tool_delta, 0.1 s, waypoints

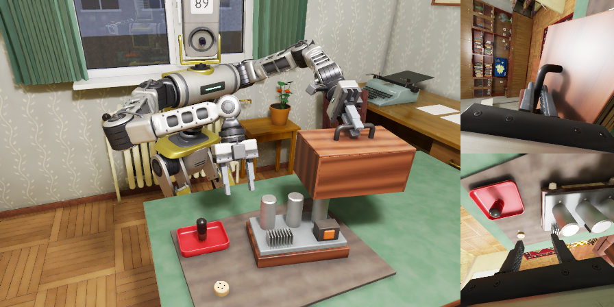R 23 455 707, 13 90 -41, 95 0 31, 55. L 315 306 749, 13 42 -90, -6 91 42, 12. Base. Camera 641, 0 45 89, 100 0 0

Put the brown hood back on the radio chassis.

R525439491501500501500 L569491515500500500488 B500500500
